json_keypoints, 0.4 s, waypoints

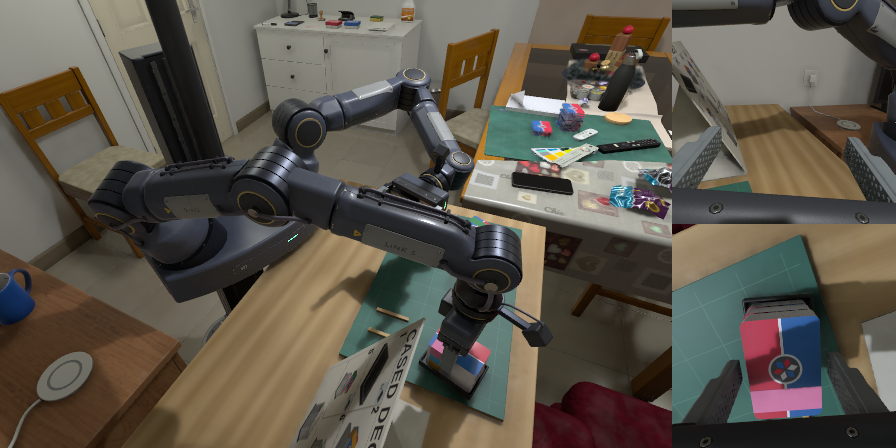R 625 85 83, 0 -1 -100, 10 -99 1, 72. L 402 147 203, 0 -100 0, -100 0 0, 104. Base. Camera 726 -254 647, -57 48 -67, 67 74 -5
{"right": {"points": [625.2, 85.6, 202.8, 620.0, 130.9, 82.5, 629.5, 38.9, 83.0]}, "left": {"points": [402.3, 267.5, 203.7, 339.8, 147.6, 203.1, 464.2, 147.3, 203.2]}, "base": [0.0, 0.0, 0.000]}

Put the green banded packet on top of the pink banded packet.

{"right": {"points": [620.7, 81.6, 279.9, 615.6, 126.9, 159.7, 625.2, 35.0, 160.1]}, "left": {"points": [417.0, 322.6, 234.4, 363.2, 212.2, 187.6, 470.6, 210.9, 190.5]}}
